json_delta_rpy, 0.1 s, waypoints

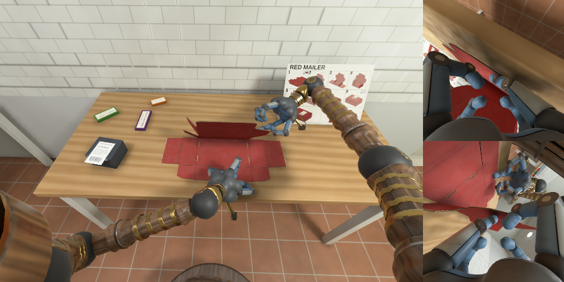R 708 -91 144, -58 68 -44, -18 42 89, 14, tips 0 1 178, 34 0 132, 0 34 132, -34 0 132. L 542 -11 16, 74 -29 -60, -56 22 -80, 14, tips 0 -1 178, 34 0 132, 0 -34 132, -34 0 132. Base. Camera 111 13 728, 65 11 -76, 17 -99 0

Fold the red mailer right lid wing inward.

{"right": {"position": {"x": 38.8, "y": -9.5, "z": 15.9}, "rotation": {"roll": 5.7, "pitch": 5.0, "yaw": -15.4}, "thumb": {"thumb_x": 0.0, "thumb_y": -0.1, "thumb_z": -0.1}, "index": {"index_x": 0.1, "index_y": -0.2, "index_z": -0.8}, "middle": {"middle_x": -0.1, "middle_y": -0.5, "middle_z": 0.2}, "ring": {"ring_x": -0.2, "ring_y": -0.1, "ring_z": 0.1}}, "left": {"position": {"x": 2.0, "y": 0.4, "z": -10.3}, "rotation": {"roll": 0.2, "pitch": 0.1, "yaw": -0.1}, "grip": 0.19, "thumb": {"thumb_x": 0.0, "thumb_y": 22.6, "thumb_z": 9.5}, "index": {"index_x": -0.6, "index_y": 0.5, "index_z": 0.3}, "ring": {"ring_x": 0.1, "ring_y": 0.0, "ring_z": -0.2}}, "base": {"forward": 0.0, "left": -0.2, "turn_left": 0.0}}
